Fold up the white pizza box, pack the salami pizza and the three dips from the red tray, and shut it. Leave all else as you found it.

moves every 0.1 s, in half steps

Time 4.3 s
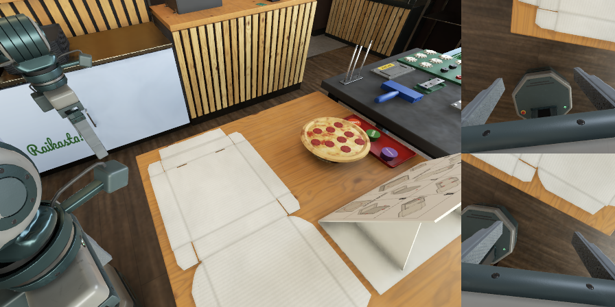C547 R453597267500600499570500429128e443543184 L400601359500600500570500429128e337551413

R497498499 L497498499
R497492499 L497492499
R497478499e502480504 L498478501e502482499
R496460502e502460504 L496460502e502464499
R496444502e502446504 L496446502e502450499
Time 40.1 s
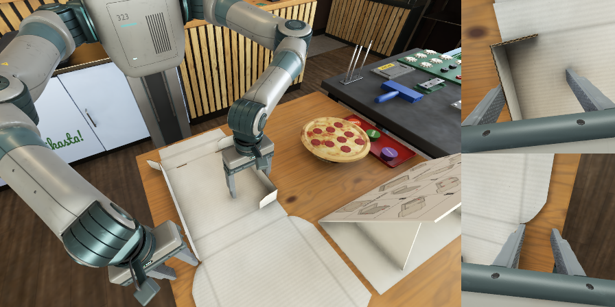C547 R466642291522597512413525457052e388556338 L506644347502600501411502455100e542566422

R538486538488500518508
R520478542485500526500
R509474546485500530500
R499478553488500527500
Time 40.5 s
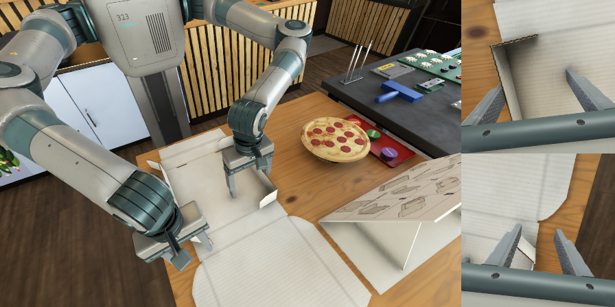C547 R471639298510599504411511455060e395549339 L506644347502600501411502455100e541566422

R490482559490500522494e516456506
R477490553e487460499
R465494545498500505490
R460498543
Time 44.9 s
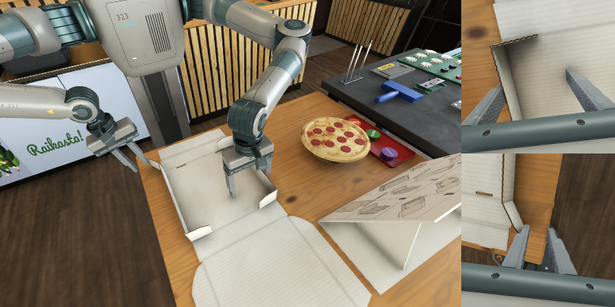C547 R418641371519598510412521457032e332541340 L506644347502600501411502455100e541566422

R566506548503500492521e572514480
R560494529496500506500e602490478
R551488508491500519508e622472480
R546480491488500527500e629456486
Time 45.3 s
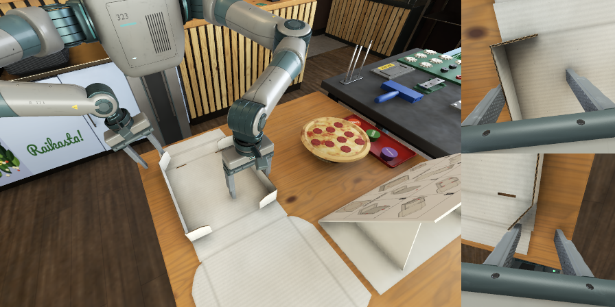C547 R428641377518598509412520456060e346541337 L506644347502600501411502455100e541566422

R542474482487500530500
R544474470487500525500
R542480460489500520494
R532488452492500512500
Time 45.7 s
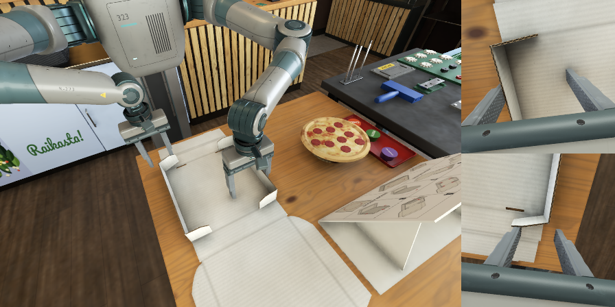C547 R435637372503600502410503456054e365533336 L506644347502600501411502455100e541566422

R518494446496500506496
R513498444
R513498444500500500479
R514500457e500496500
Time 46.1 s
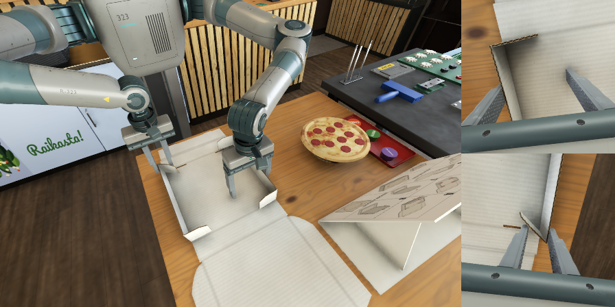C547 R438637365500600500410500456036e367533336 L506644347502600501411502455100e541566422

R514500472500500500480e509498501
R513500484
R514500487497500499518
R517500495
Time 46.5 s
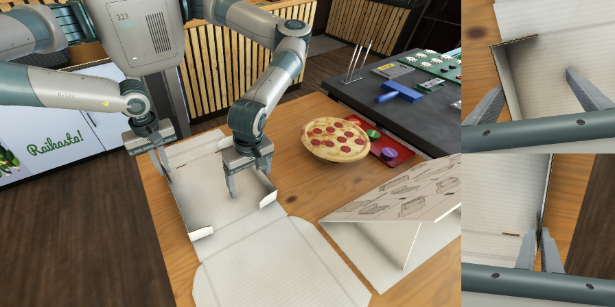C547 R440637360499600501411500455024e368532336 L506644347502600501411502455101e541566422

R517500504499500498515
R513500516
R508498525500500500500
R501496532500500500497
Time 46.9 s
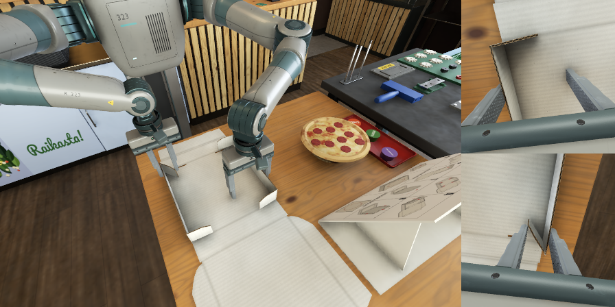C547 R443637361500600500411500455039e370532337 L506644347502600501411502455100e541566422

R494492533
R494478527
R494462518
R494448507
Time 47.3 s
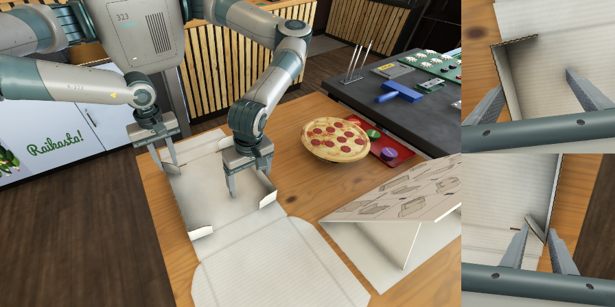C547 R442634365500600500411500455036e370531337 L506644347502600501410502456100e541566422

R496444502500498500505
R502458510500484500500e503472507
R510478524498468501504e522480506
R518492536498456501500
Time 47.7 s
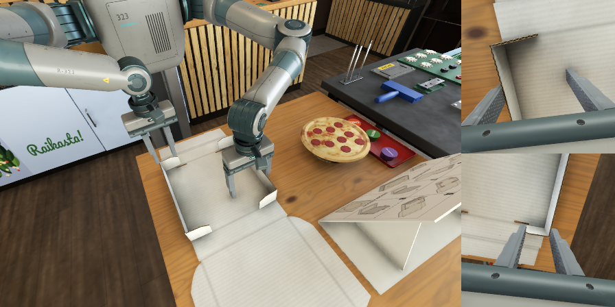C547 R442627367500600499414500449044e370525338 L506644347502600501410502456100e541566422

R519498540498452501503
R521500539498450501500
R520500542498450501503
R520500542498450501500
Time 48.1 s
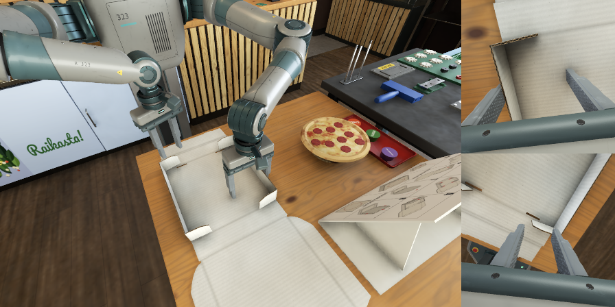C547 R445626374500600498432499427050e377525339 L506644347502600501410502456100e541566422

R520500542498450501503
R521500539498450501500e545496509
R522500541498450501500
R522498541498450501500
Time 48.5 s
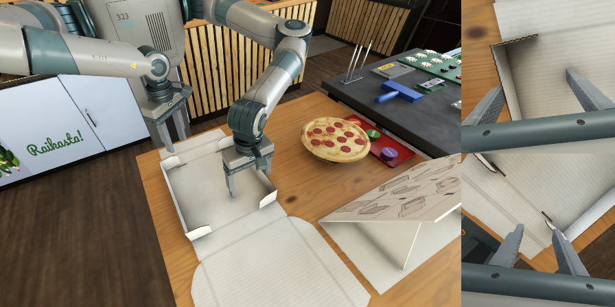C547 R449626380500600497456497410053e384524340 L506644347502600501410502456100e541566422

R520498542498450501505
R520500542498450501500
R520500542498450501503
R520500542498450501500
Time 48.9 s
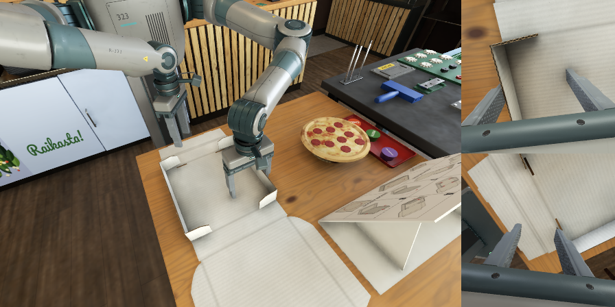C547 R452626387500600496481496402061e392524342 L506644347502600501410502456100e541566422

R521500539498452501503
R521500539498452501500e543496514
R521500539498450501503
R520498542498450501500
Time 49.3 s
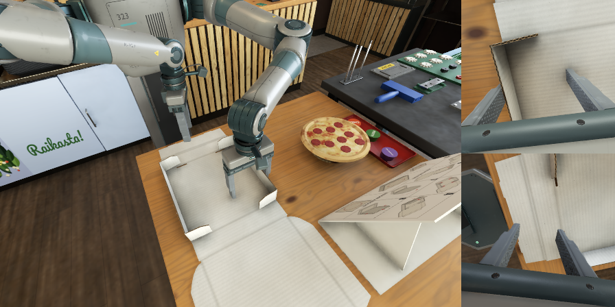C547 R456626394501600495513495401067e400524345 L506644347502600501410502456101e541566422

R520498542500450500503
R520500542500450500500
R518500538498454501500
R514500527498466501500
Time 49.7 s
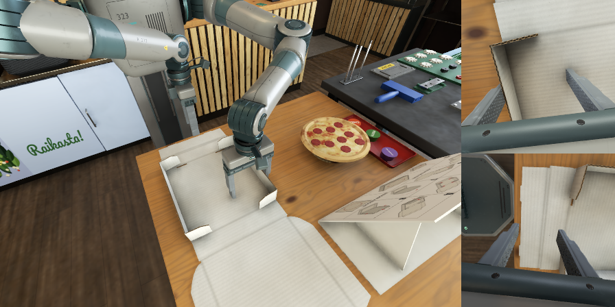C547 R460626401502600495541494409070e407524347 L506644347502600501410502456101e541566422

hold
hold
hold
hold
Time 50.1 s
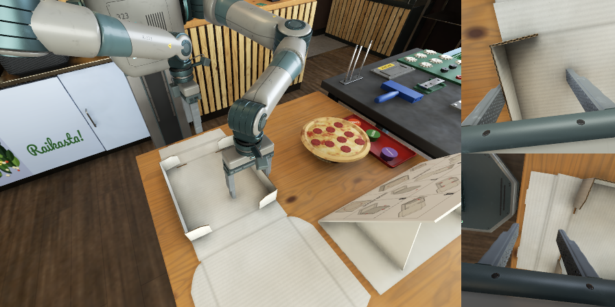C547 R461626403502600494548494413070e409524348 L506644347502600501410502456101e541566422

R498530501
R499562503
R499586503500502500500e522564495
R501590502e523566497
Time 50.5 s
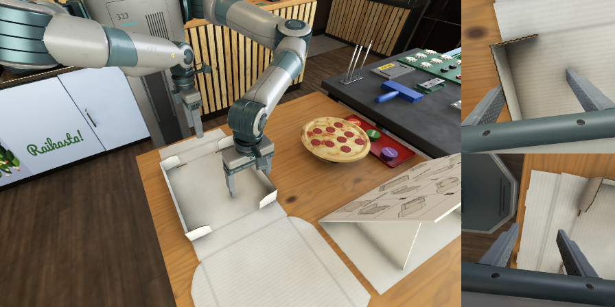C547 R461634403502600494548494412070e411530348 L506644347502600501410502456101e541566422

R500570500e514552496
R498546501e507536497
R498528501e504522498
R499518498
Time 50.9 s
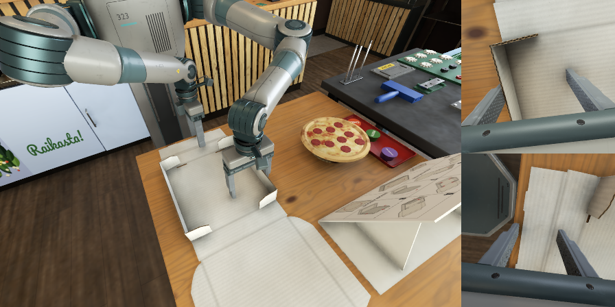C547 R461644403502600494547494412070e413537348 L506644347502600501410502456101e541566422

R501512493
R505506487
R508506479499500498500
R511506474497500499500
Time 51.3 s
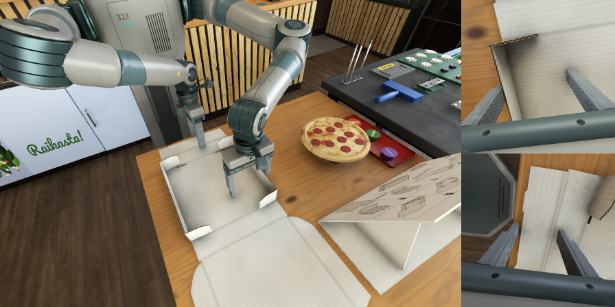C547 R461645403502600496548495412071e413538347 L506644347502600500410502456101e541566422

R509504476489502511500
R506502482482502523500
R506500484473504533500
R505498487470504537500
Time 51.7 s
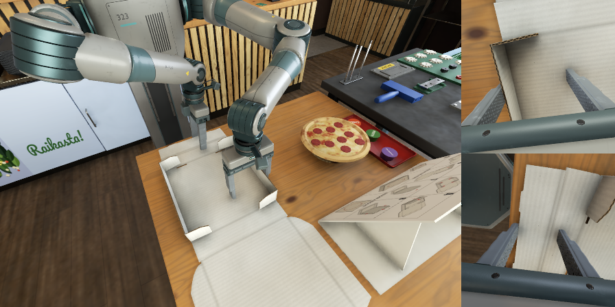C547 R462645401490599491547496412072e420536352 L506644347502600500411502455101e541566422

R505494487467508529500
R503490488464510518500
R502484490464508502500
R503478492466504493500e544460547
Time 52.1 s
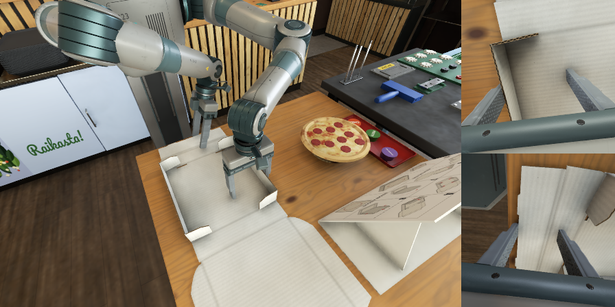C547 R462643401475594477545491411072e434534362 L506644347502600500411502455101e541566422

R503468492473502488500
R504456489480500489500
R506444484490500487500
R511434476498498486500
